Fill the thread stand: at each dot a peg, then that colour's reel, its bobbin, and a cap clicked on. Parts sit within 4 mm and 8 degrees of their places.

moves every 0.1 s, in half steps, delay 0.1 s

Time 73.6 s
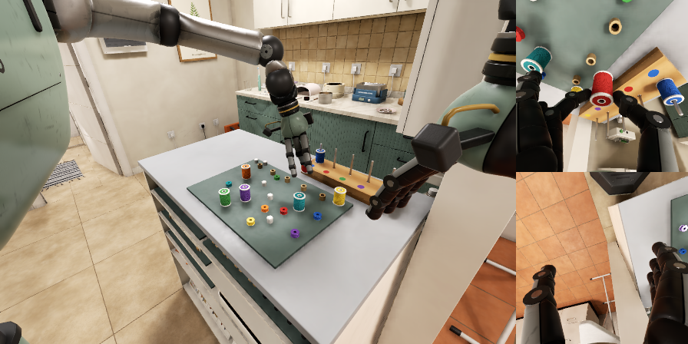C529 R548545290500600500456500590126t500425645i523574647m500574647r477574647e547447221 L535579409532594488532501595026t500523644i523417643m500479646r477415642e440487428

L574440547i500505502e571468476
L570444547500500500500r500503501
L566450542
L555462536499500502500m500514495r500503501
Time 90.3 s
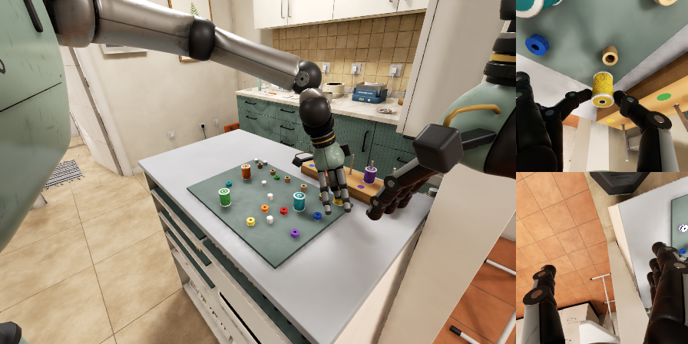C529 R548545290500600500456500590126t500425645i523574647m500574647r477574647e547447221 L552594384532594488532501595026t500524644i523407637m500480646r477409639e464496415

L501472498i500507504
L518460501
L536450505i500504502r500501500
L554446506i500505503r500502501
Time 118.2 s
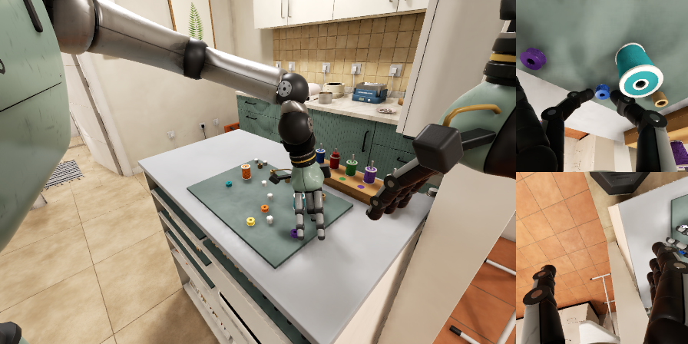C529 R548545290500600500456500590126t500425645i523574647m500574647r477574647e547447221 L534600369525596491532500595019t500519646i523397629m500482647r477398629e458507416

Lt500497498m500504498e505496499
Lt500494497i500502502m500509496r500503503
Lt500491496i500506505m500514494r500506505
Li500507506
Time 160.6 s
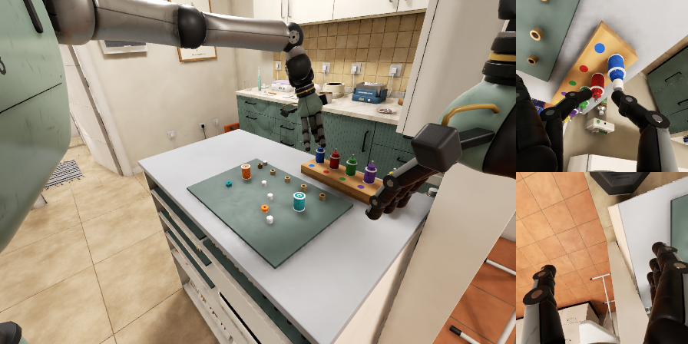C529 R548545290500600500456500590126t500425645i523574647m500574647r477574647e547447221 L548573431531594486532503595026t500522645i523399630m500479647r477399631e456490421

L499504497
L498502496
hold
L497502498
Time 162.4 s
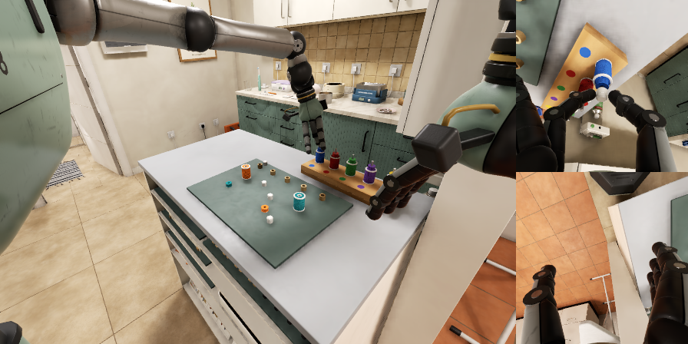C529 R548545290500600500456500590126t500425645i523574647m500574647r477574647e547447221 L550578437531594486532503595015t500517645i523399630m500485647r477398629e461491418

Lt500499499m500504498
L497498498t500496498i500501500m500509496r500503503
L497494498t500493497i500504503m500513494r500505505
L497490498t500492497i500507506r500506505
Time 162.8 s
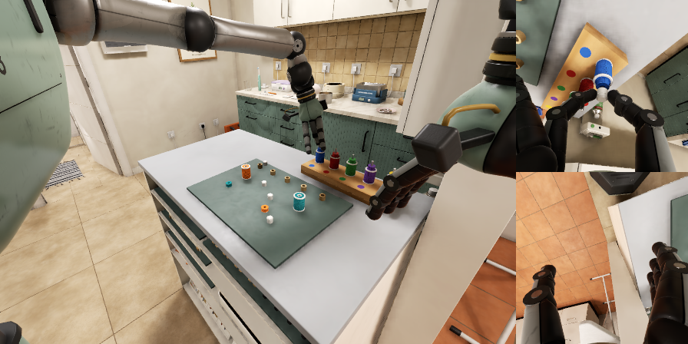C529 R548545290500600500456500590126t500425645i523574647m500574647r477574647e547447221 L550579437531594486532503595012t500516645i523399630m500486647r477398629e461492418

L498490496t500491497i500506505m500512495r500506505
Li500504503m500512495r500506505
Li500504502r500507505
Li500503502
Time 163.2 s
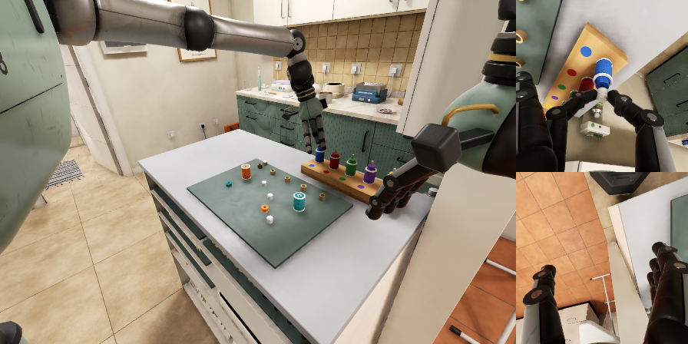C529 R548545290500600500456500590126t500425645i523574647m500574647r477574647e547447221 L550578437531594486532503595011t500516645i523407637m500487646r477404635e461491418

Li500502502r500505504
L498500499i500505503r500506503
L497504498t500493497i500504502m500511496
L498504496t500497499i500498499m500505499r500501500
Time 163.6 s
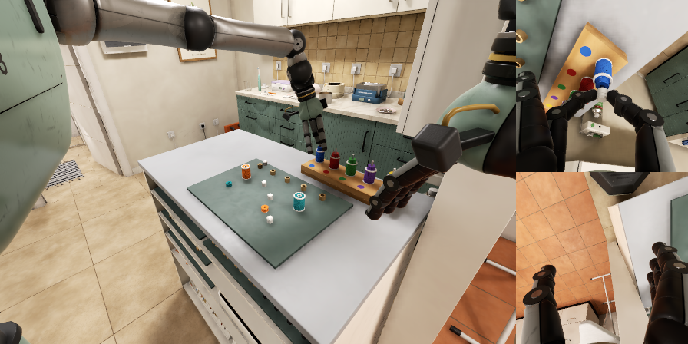C529 R548545290500600500456500590126t500425645i523574647m500574647r477574647e547447221 L550578437531594486532503595011t500515645i523410639m500487646r477410639e461491418

L498502496t500501500i500495497m500499500r500496498
Li500495497
Lt500501500i500496497
Lt500501500m500500499
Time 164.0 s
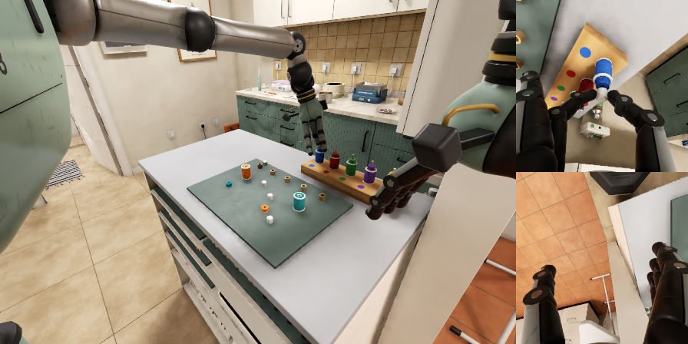C529 R548545290500600500456500590126t500425645i523574647m500574647r477574647e547447221 L550579437531594486532503595013t500516645i523413642m500486647r477412640e461492418

Lt500503500m500498500
Lt500507500i500495497m500493500r500497498
L497496498t500506500i500492494r500492494
L497484498t500504500i500490493m500496500r500492494
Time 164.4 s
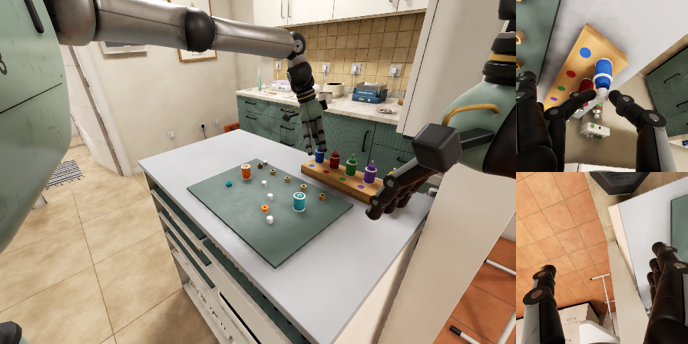C529 R548545290500600500456500590126t500425645i523574647m500574647r477574647e547447221 L550579437531594486532503595018t500519645i523410639m500483647r477410639e461492418

L496472495t500501500i500492493r500492494
L480470486i500494495r500494494
L458476476i500496496r500495496
L434496467r500497497e421498533
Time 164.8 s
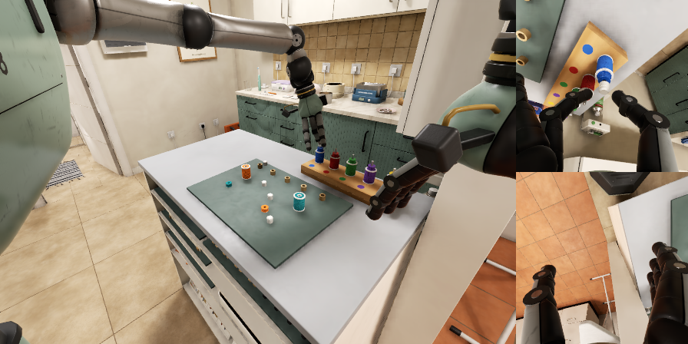C529 R548545290500600500456500590126t500425645i523574647m500574647r477574647e547447221 L549574436531594486532503595026t500523645i523400632m500479647r477400632e458490420

L418518458
L411532454501500498500i500499499
L414536453r500496496
L415538451r500496496
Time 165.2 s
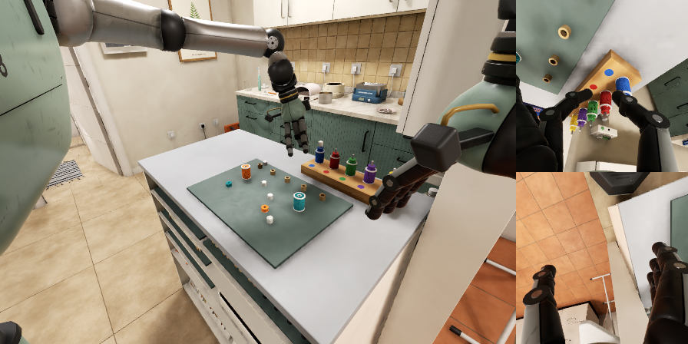C529 R548545290500600500456500590126t500425645i523574647m500574647r477574647e546447221 L533577428532594487532502595026t500523645i523398629m500479647r477400632e438491428

L415536451r500497497
L414536453500500500500
L416538454
L424538459r500497498
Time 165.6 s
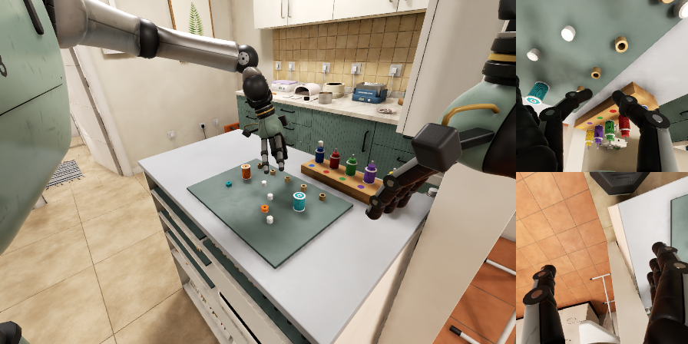C529 R548545290500600500456500590126t500425645i523574647m500574647r477574647e547447221 L514585419532594488532501595026t500523645i523398629m500479647r477401632e420494430

L437536464501500498500
L457530475r500496497
L476524486r500498498
L490514494
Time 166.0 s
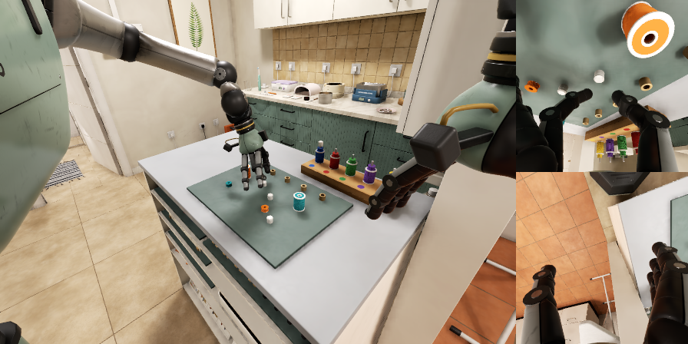C529 R548545290500600500456500590126t500425645i523574647m500574647r477574647e547447221 L500593412533594489532500595026t500523645i523398629m500479647r477398630e409495430

hold
L499498497r500498498
Lr500497497
hold
hold
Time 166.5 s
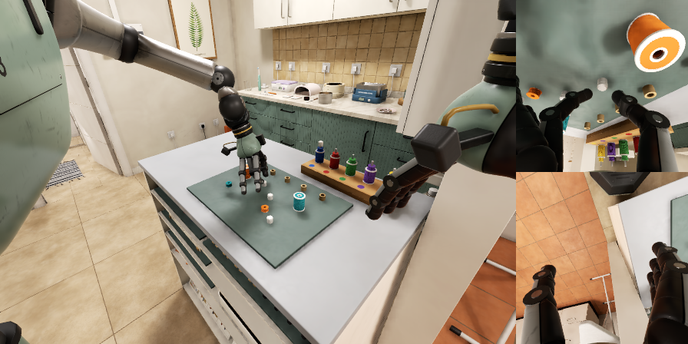C529 R548545290500600500456500590126t500425645i523574647m500574647r477574647e547447221 L499595411533594488532501595026t500523645i523398629m500479647r477400631e409496430

L499508497
L499516497t500498500m500502500r500498498e516502500
L499520497t500495500m500505500
L498516499t500495500
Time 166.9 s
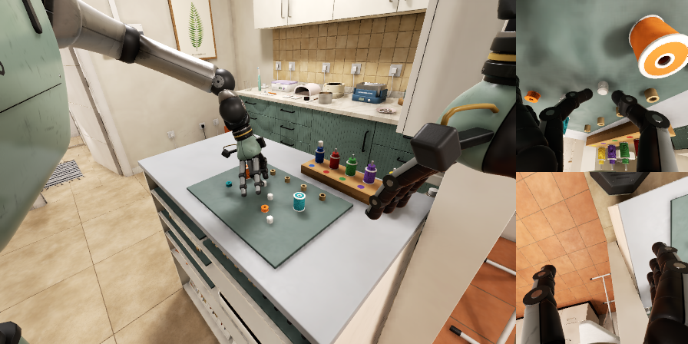C529 R548545290500600500456500590126t500425645i523574647m500574647r477574647e547447221 L499597411533594488532501595025t500523645i523398629m500479647r477400631e410496430

L497510498t500495500m500505500
L499502497t500495500m500505500
L499500497t500495500m500505500
Lt500495500m500505500
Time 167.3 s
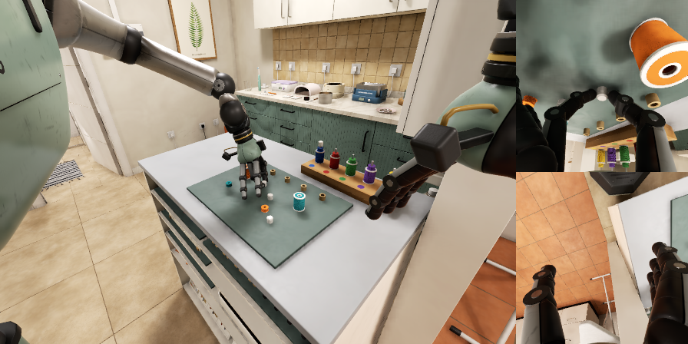C529 R548545290500600500456500590126t500425645i523574647m500574647r477574647e547447221 L499600411533594488532501595014t500517645i523398629m500485647r477400632e410497430

Lt500497499i500500501m500504498
Lt500495498i500502502m500509496r500499499
L499498497t500492496i500506505m500514494r500503503
L499486497i500506505m500513494r500506505
L505472499t500492497i500506505m500511496r500507505
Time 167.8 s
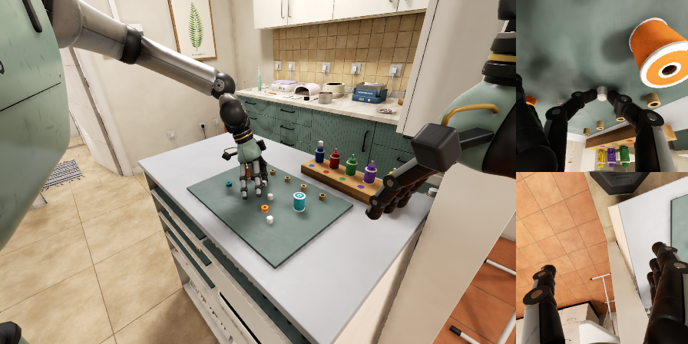C529 R548545290500600500456500590126t500425645i523574647m500574647r477574647e547447221 L499600411533594488532501595011t500516645i523401632m500487646r477402634e410497430

L529462505t500495498i500506505m500507497r500506504
L556460511t500496499i500507505m500506498r500502502
L578458517i500506504r500502501
L589458521499500502500r500502501
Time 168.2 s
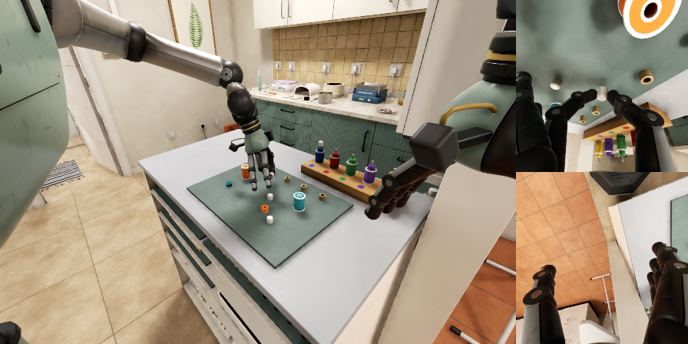C529 R548545290500600500456500590126t500425645i523574647m500574647r477574647e547447221 L508592413533594488532501595012t500516645i523408638m500486647r477408638e414496430

L595456520i500503502r500501501
L593458519r500502501
L595456520500500500500
L592456520r500499499e597482479
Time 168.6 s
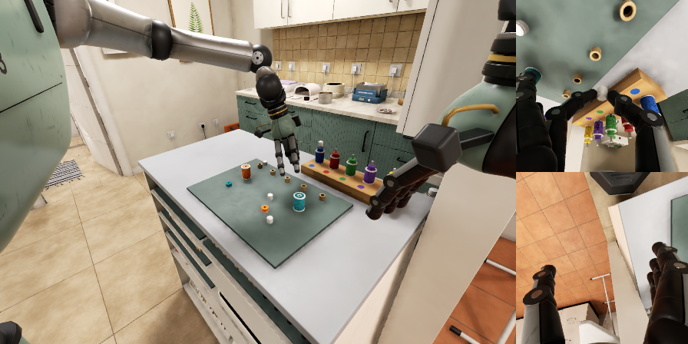C529 R548545290500600500456500590126t500425645i523574647m500574647r477574647e547447221 L529583418532594487532502595012t500516645i523412640m500486647r477411640e432495429

L594458521r500501500
L594458521
L582468517500500500500
L572472516
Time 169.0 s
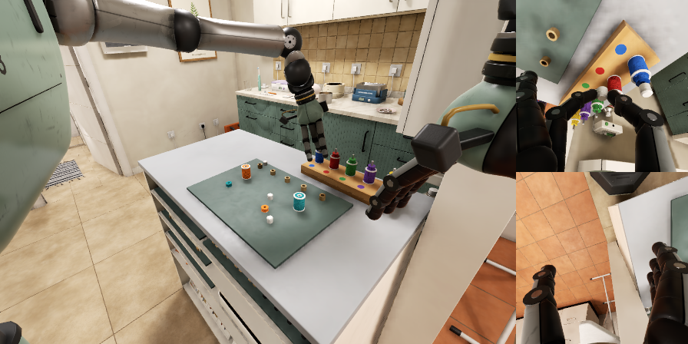C529 R548545290500600500456500590126t500425645i523574647m500574647r477574647e547447221 L547576422532594487532502595012t500516645i523412640m500486647r477412640e452492423

L549486512
L531494506r500499500
L512500502
hold
